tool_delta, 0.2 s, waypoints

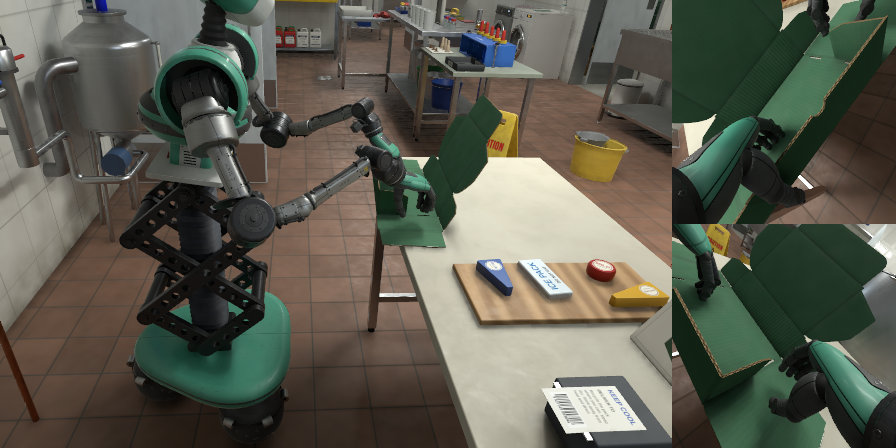R 220 578 1123, 16 98 10, 87 -18 46, 40, tips 15 19 125, 21 74 125, 4 74 126, -12 75 122, -28 77 110. L 163 601 1378, -11 99 4, -92 -12 37, 82, tips 15 2 124, 21 -97 124, 4 -94 124, -12 -88 122, -28 -90 109. Base. Camera 1402, 2 49 87, 100 -3 0

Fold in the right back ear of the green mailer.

R443495503500505500501t500500500r500500500 L500502513494500500498t500499500i500503501m500501501r500500500l500500500 B500500500
